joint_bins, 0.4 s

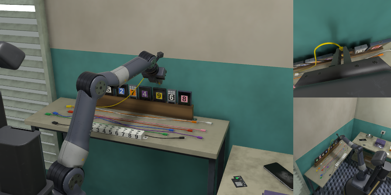R joints 19 33 49 15 55 -21, 702 -170 1044, 71 -2 -70, -3 -100 0, 10. Torso joints 305. Base. Camera -868 -686 1639, 87 32 -38, 34 -94 -2

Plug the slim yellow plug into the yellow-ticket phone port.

127 126 140 130 116 125 1 128 128 128 128
